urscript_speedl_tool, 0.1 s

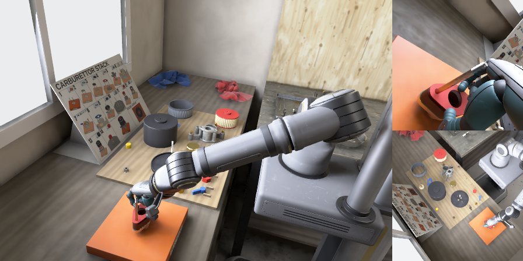R -86 537 511, -1 100 1, -79 -1 62, 18, tips 13 17 91, 14 57 90, 5 38 54. Base. Camera 1430, 4 49 87, 100 -9 0

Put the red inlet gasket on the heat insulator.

speedl(in_tool([0.000, 0.002, 0.007, 0.00, 0.00, 0.00]), a=5)
rq_move(208)
set_thumb([0.000, 0.000, 0.000])
set_index([0.000, 0.000, 0.000])
set_middle([0.000, 0.000, 0.000])
set_base([0.000, 0.000, 0.00])
